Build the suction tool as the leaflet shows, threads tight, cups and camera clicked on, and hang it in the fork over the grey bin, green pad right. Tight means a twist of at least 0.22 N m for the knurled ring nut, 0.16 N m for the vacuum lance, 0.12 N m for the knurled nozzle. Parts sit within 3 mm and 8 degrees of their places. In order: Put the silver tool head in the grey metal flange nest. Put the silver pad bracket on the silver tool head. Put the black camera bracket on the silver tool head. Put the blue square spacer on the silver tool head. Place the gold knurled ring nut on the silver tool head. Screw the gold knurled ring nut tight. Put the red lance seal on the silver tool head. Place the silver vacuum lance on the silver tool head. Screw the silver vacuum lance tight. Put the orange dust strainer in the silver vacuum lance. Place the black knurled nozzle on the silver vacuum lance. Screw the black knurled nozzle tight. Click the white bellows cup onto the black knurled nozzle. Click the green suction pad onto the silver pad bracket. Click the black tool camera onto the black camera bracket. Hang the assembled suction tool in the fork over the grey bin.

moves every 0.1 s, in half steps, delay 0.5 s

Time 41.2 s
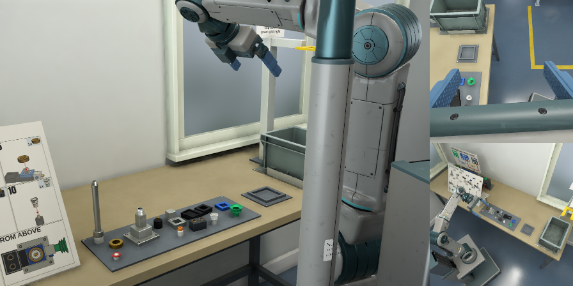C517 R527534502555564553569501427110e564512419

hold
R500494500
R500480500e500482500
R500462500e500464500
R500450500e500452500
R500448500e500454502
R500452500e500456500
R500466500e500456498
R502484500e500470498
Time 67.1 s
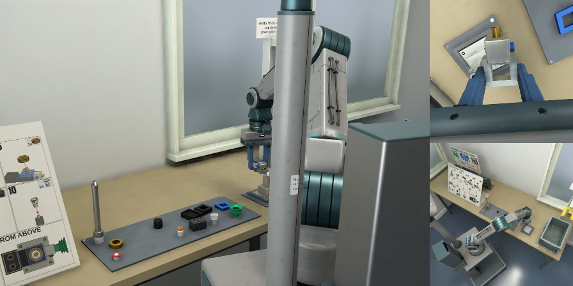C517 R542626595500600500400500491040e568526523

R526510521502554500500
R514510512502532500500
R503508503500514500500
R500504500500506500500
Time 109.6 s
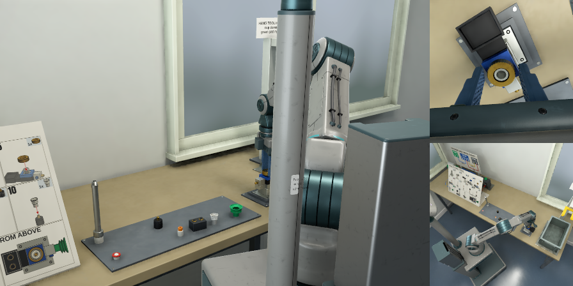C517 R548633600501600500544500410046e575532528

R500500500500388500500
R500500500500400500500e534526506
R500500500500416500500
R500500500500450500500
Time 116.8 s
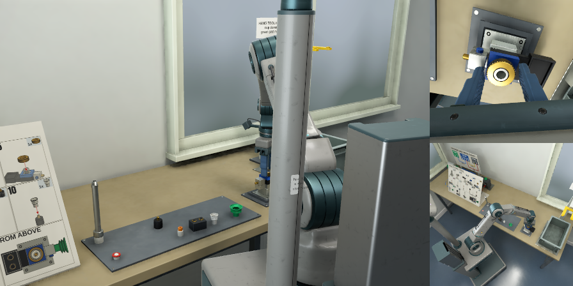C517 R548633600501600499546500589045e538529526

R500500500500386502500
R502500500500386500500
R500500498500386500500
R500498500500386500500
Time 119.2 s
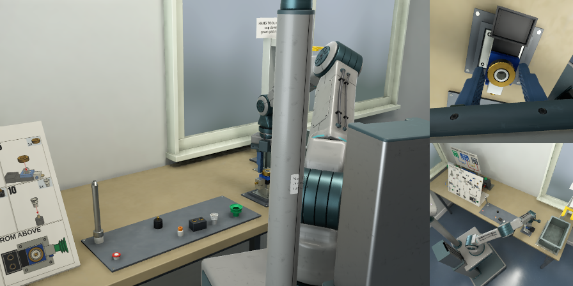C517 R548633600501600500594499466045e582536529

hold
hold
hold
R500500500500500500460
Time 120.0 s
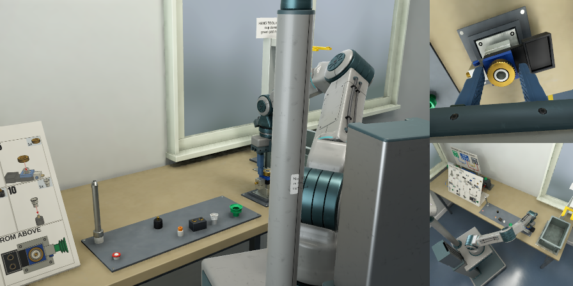C517 R548633600501600500590500543045e587540530

R502500500500532500500
R502502500500562500500e488492499
R500502500500590500500
R500502500500606500500
R500502500500614500500
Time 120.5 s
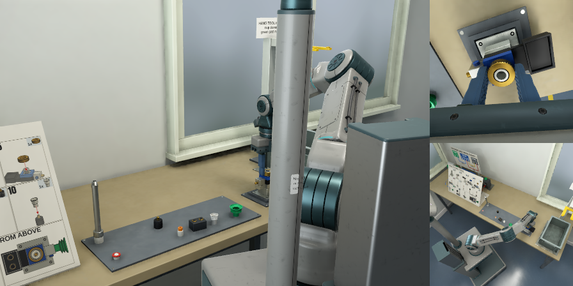C517 R548633600500600500591500542035e587540530

R500502500500614500500
R502502500500614500500
R502502500500614500500
R502502500500616500500
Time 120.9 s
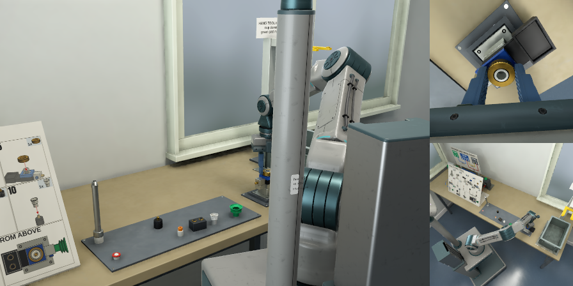C517 R548633600500600500599500488035e583537529

R500502500500616498500
R500502500500616498500
R500502500500614500500
R500502500500614500500e470492497
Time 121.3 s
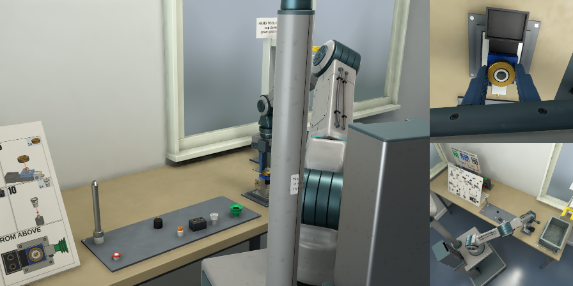C517 R548634600500600500561500421035e576533528

R500502500500614500500
R502502500500616500500
R502502500500616500500
R502502500500616500500
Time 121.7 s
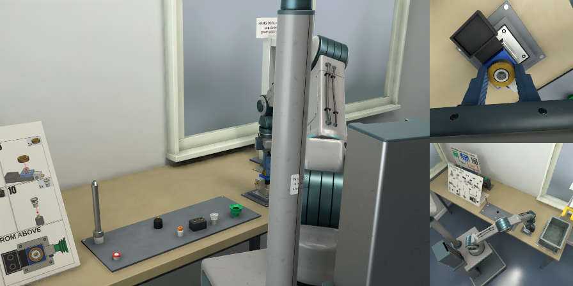C517 R548634600500600500486500401035e568530528

R500502500500614498500
R500502500500614498500
R502502500500614500500
R502502500500616498500
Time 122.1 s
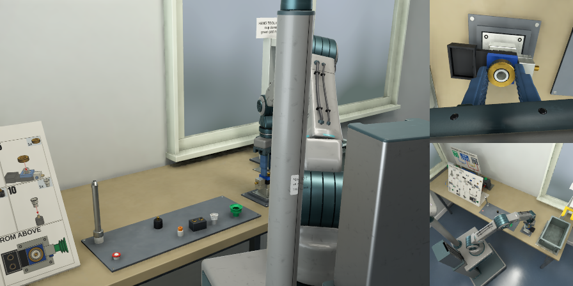C517 R548634600500600500420500440034e562528527

R502502500500616498500
R502502500502616499500
R502500500500614498500
R502500500500614498500
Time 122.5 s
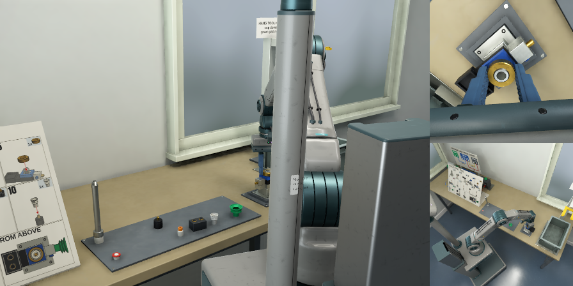C517 R548634600500600500401500515034e554528527

R502500500500614500500
R502502500500616498500e469504499
R502500500500616498500
R502500500502616499500
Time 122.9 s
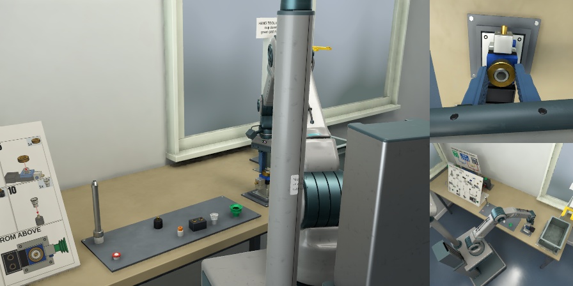C517 R548634600501600500442501581035e547528526

R502500500502614499500
R502500500502614499500
R502502500500614498500
R502500500500616498500
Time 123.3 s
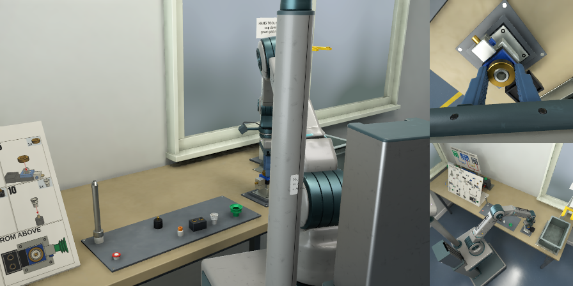C517 R548634600500600499517501598034e540529526

R502500500502614499500
R502500500502602499500
R502500500502584499500
R502500500500550498500e473512500
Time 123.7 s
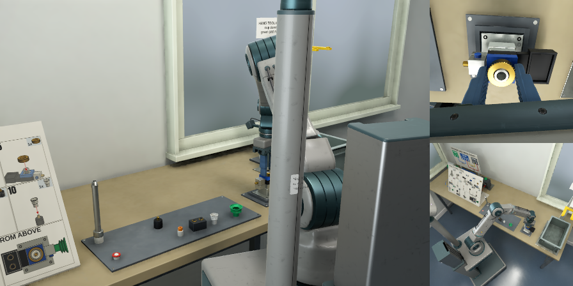C517 R548634600500600499582500557034e533531526

R502500500500520498500
hold
hold
R502500500500500498514
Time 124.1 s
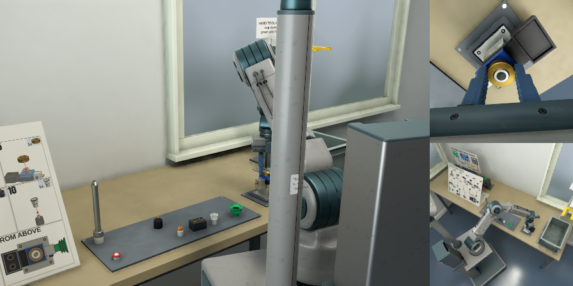C517 R548634600500600500600500490034e527534526

R502500500500500498511
hold
hold
R498500500500482500500
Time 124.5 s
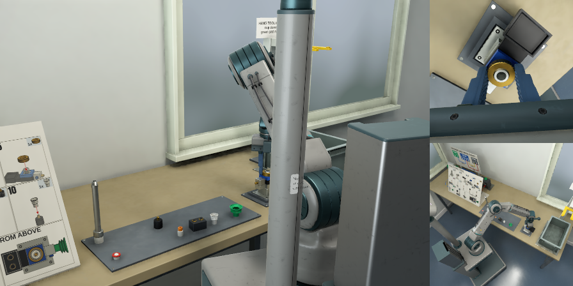C517 R548634600500600500598500481034e525534526

R500500500500454500500
R500500500500424500500
R500500500498402500500
R500500500498390500500
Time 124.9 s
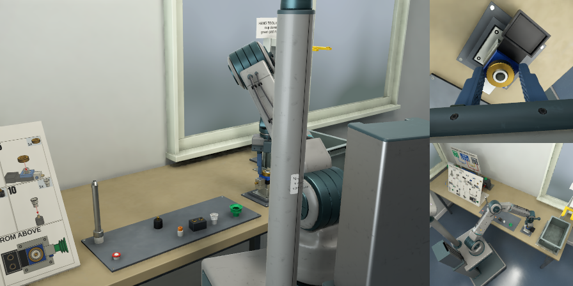C517 R548634600500600500598500481045e525534526

R500498500500386500500
R500500498500386500500
R500500498498386500500
R500500500498386500500
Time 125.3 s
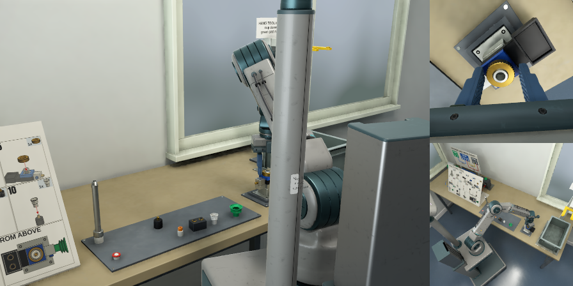C517 R548634600500600500596500526045e529533526

R500498500500386500500
R500498500500386502500
R500498500498386500500
R500500500498386500500
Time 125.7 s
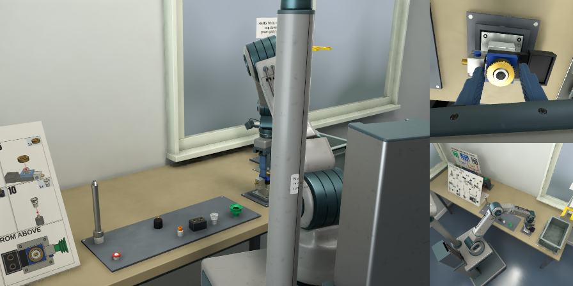C517 R548634600501600500549500587045e535530526

R500500500498386500500
R500500500500386502500
R500500500500386500500
R500500500500386500500
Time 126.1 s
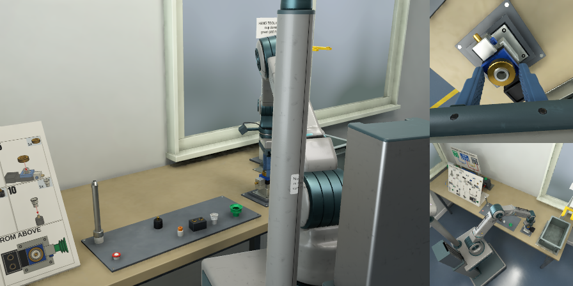C517 R548634600501600500473500596045e543528526

R500500500498386500500
R502500500498386500500
R500500500500386500500
R500500500500386500500
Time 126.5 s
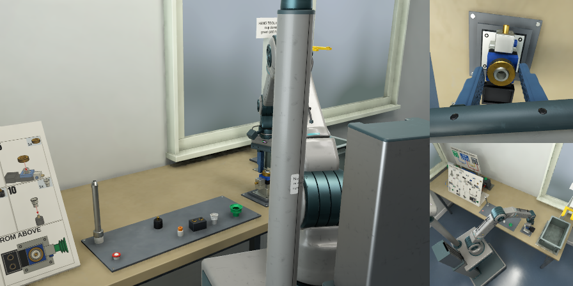C517 R548634600501600500418501557045e548528526

R500500500500386500500
R500500500498386500500
R500500500498386500500e545510503
R500500500500386500500
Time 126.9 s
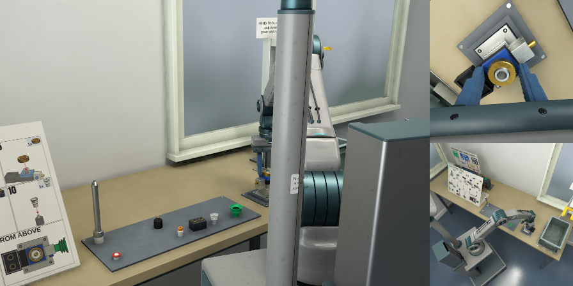C517 R548634600501600500404501472045e556528527

R502502500500386500500
R500500500500386500500
R498500500498386500500
R500500500498386500500
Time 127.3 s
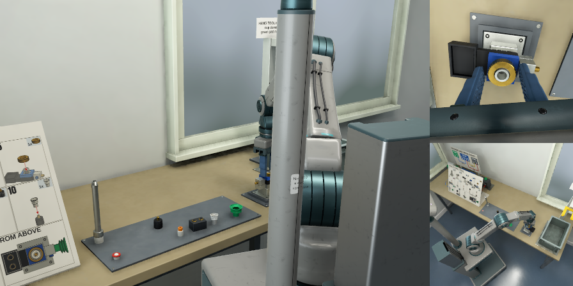C517 R548634600501600500453501412045e564529527

R500500500500386500500
R500500498500386502500
R500500498500386500500
R500500500500392500500
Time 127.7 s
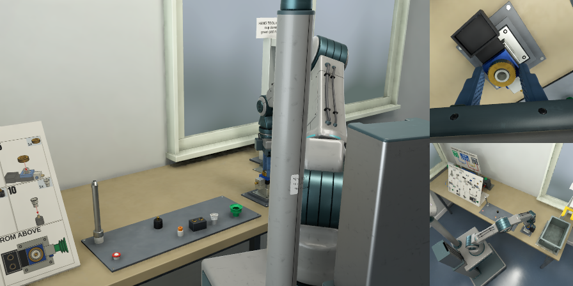C517 R548634600501600500529500404045e572531528

R498502500500406500500
R500500500500432500500
R500500500500466500500
hold
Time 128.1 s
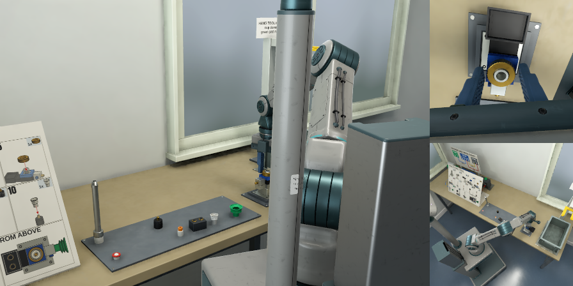C517 R548634600500600500588500453045e579534529

hold
R500500500500500500460
R500500500500500500460
R500500500500500500460
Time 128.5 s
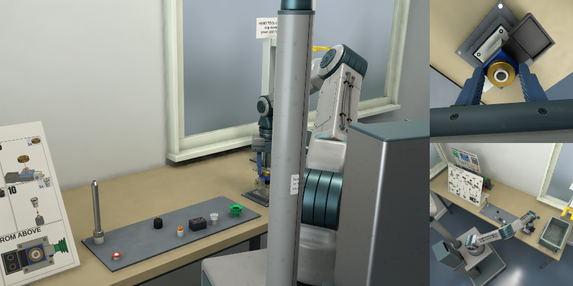C517 R548634600501600500600499501045e583537529

R502500500500502500490
R500500500500506500490
R500500500500532502490
R500500500500564500500
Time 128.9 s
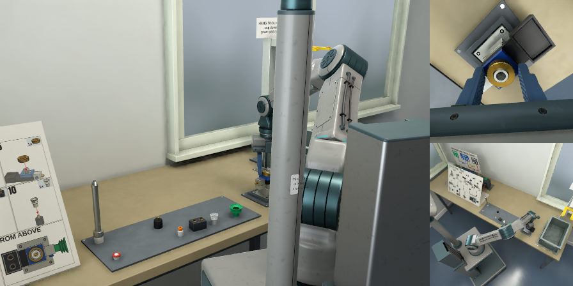C517 R548634600501600500600499501035e583537529

R500500500500594500500
R500500500500610500500
R500500500500618500500
R500500500502620500500
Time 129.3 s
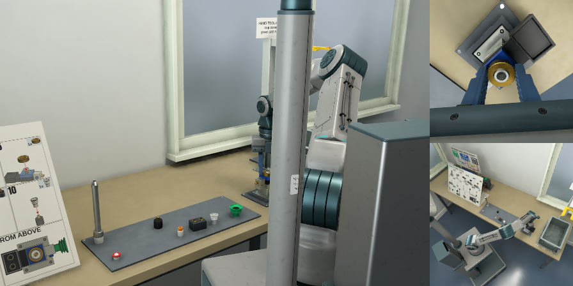C517 R548634600501600500600499493035e582536529

R500500500502620500500e468486494
R500500500502620500500
R500500500500620500500
R500500500500622500500
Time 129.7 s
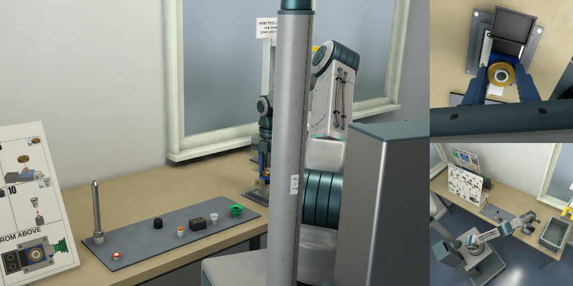C517 R548634600500600500571500430035e575533529

R500500500500620500500
R500500500500620498500
R500500500500620498500
R500500500500620498500
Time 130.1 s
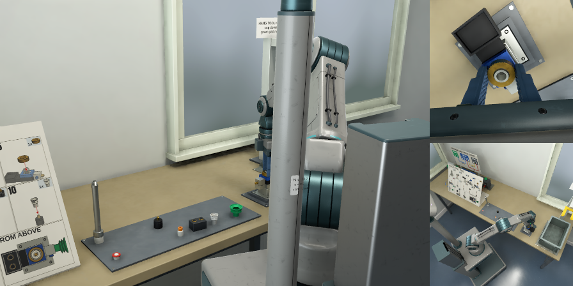C517 R548634600500600500496500400035e569530528

R500500500502620500500
R500500500502620499500
R502500500502620499500
R502500500500620498500
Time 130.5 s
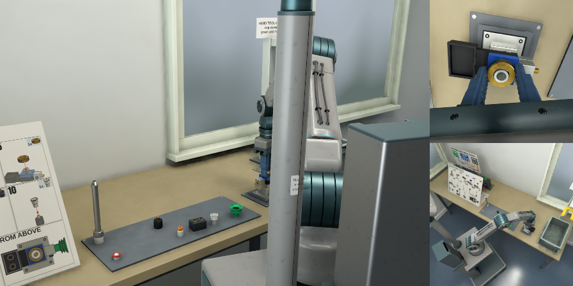C517 R548634600501600500423500436035e561529527

R502500500500620498500
R502500500500620500500
R502500500500620498500
R502500500500620498500
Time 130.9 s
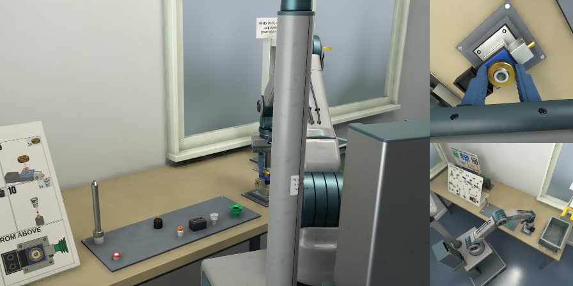C517 R548634600501600500401501513035e553528526

R502500500502620499500e467504500
R502500500502620500500
R502500500502620500500
R502500500500620500500
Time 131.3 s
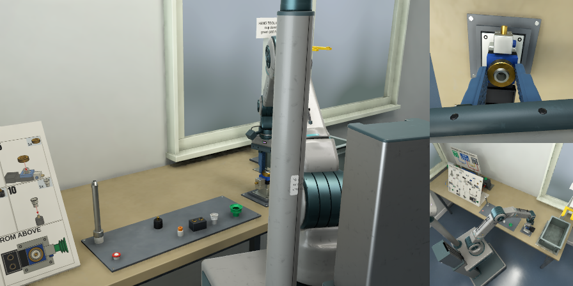C517 R548634600501600500443501582035e545528526

R502500500500622498500
R502500500500622498500
R500500500502622499500
R500500502502618499500
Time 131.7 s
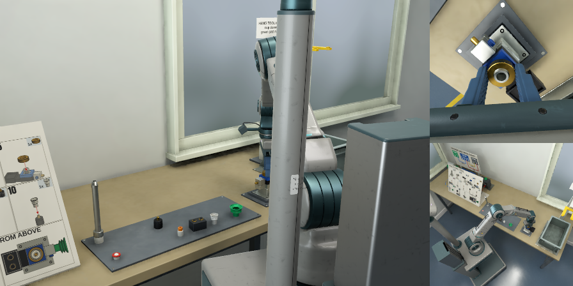C517 R548634600500600500522500598035e539529526

R501500502502608499500
R502500500502590499500
R502500500500556500500
hold
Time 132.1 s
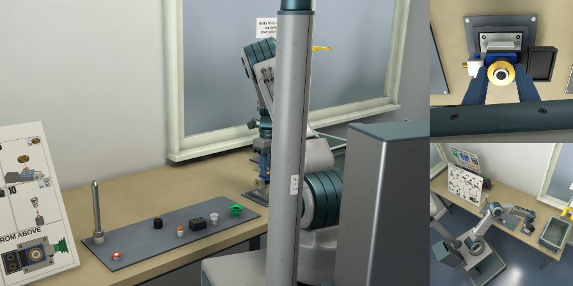C517 R548634600500600499586500550036e531532526

hold
hold
R502500500500502498514
R502500500500502498510
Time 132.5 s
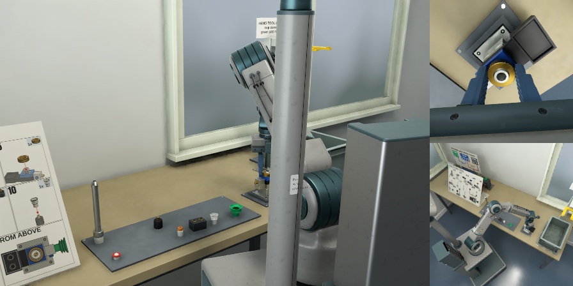C517 R548634600500600500600500493036e525534526

R500502500500500500500
hold
R500500500
hold
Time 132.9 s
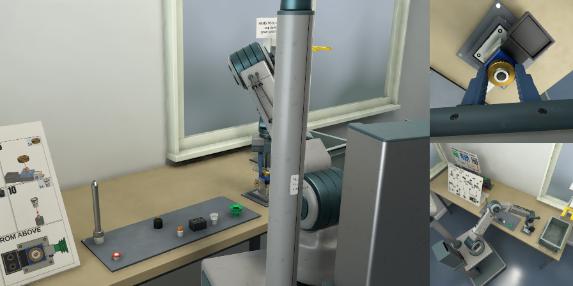C517 R548634600500600500599500490050e525535526

hold
hold
R500494498500494500500
R500486498500490500500
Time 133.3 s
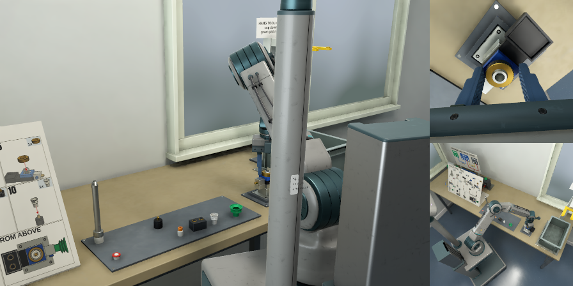C517 R548634600500600500599500490045e525535526

R500478500500484500500
R499476498500480500500
R491472487500482502500
R480472471497484503500
R460474451494476507500
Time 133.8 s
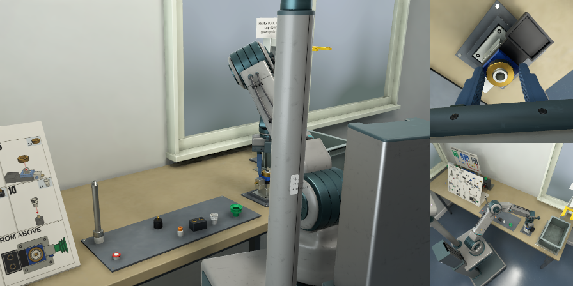C517 R548633600500600500600500493045e525534526

R442478434493464511500
R428484423492456515500
R423490420491452518491
R422496421491452518500
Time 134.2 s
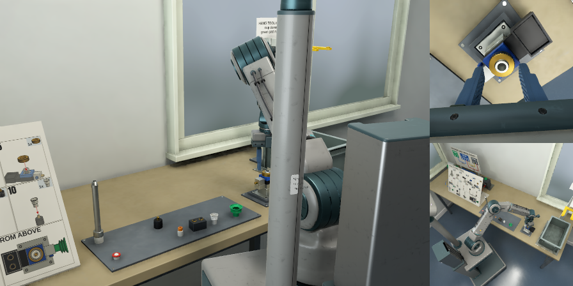C517 R547628598499600499600501505045e526530522

R421498425493452521500
R419500425495452521500
R421502425497452522500
R421504425499452522500
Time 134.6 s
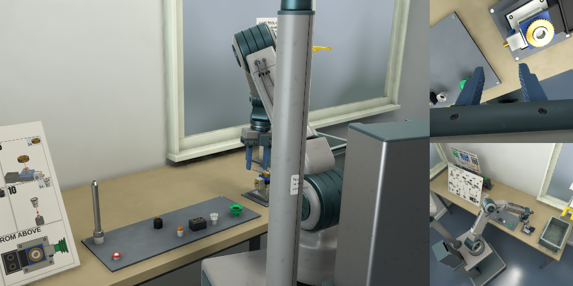C517 R533625583491599493594511532036e527521513

R421504425498452524500
R421504427500454525500
R421506427500454527500
R421508427502454527500
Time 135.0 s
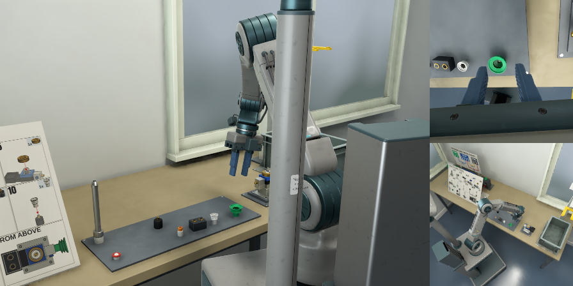C517 R518625568481597485576524561036e528516506

R421510427504456528500
R420510429506456528500
R421508427507458531500
R421510427507458531500
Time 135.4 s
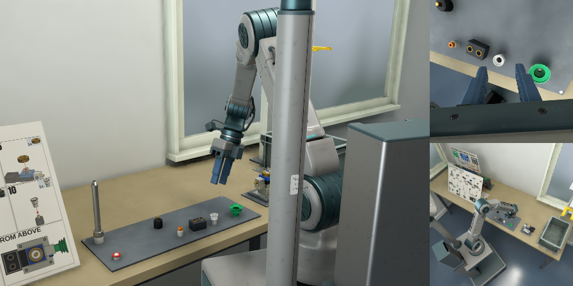C517 R502626553471593477547534581036e530513502

R420510429507458531500
R420512429509458531500
R420514429510460533500
R421516427512462534500
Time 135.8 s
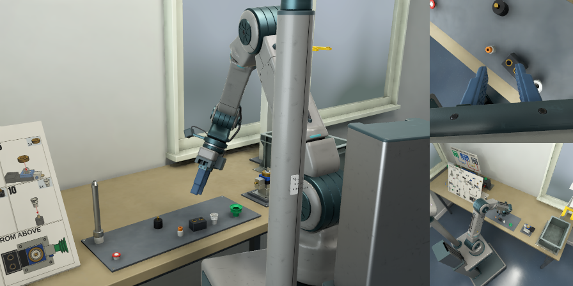C517 R486628539462587470513537592036e529512501

R419516429512462534500
R419518429514464536500
R420522429514466536500
R429524435513470532500
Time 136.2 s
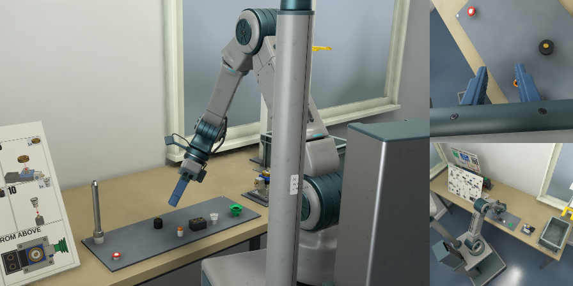C517 R470630525454580463479530593036e528513502

R439524446512474526500
R458520463508484518500
R474516479503492511500
R490510491
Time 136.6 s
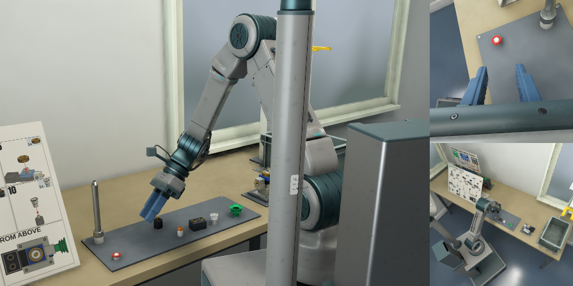C517 R454634510445572457450513586036e524518507

hold
R500500500500500500500
hold
R500500500
